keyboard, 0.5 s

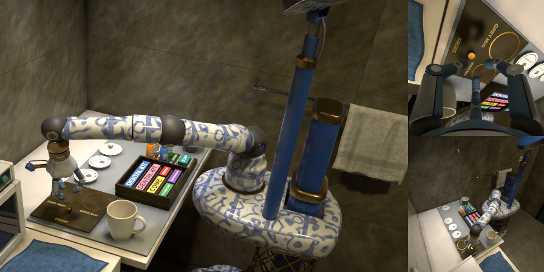R -343 867 1119, 5 99 17, 27 -17 95, 36, tips 0 -26 146, 23 13 146, -23 13 146. Base. Camera 1798, 6 48 87, 99 -11 0

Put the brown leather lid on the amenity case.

> f14 x1
